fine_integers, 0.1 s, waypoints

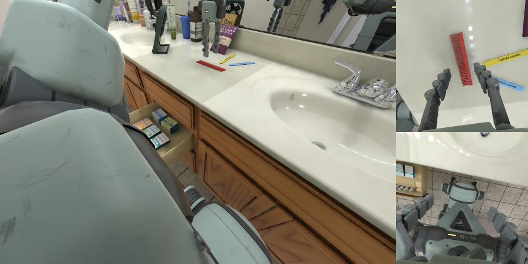R 329 46 1092, 0 0 -100, 0 -100 0, 116. L 612 526 884, 0 0 -100, 100 8 0, 55. Head 48 49. Camera 120 59 1091, 44 49 -75, 75 -66 0
32936,4585,109189,-31396,-48,-32,11600,61227,52566,88397,-21247,-23126,-22,5543,8461,8500

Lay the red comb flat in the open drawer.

32932,4590,109180,-31399,-49,-26,11600,61448,52057,85286,-20325,-22317,-1623,5543,8567,8603
